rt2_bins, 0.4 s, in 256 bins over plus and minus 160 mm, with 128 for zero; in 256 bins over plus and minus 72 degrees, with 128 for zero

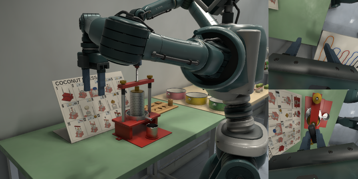R 414 -77 346, 0 0 -100, -100 0 0, 17. L 400 300 302, 0 0 -100, -94 35 0, 70. Base. Camera -38 929 485, 41 -88 -24, -91 -42 0

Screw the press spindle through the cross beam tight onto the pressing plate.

0 128 128 128 128 128 128 164 128 128 128 128 128 128 94 128 128 128
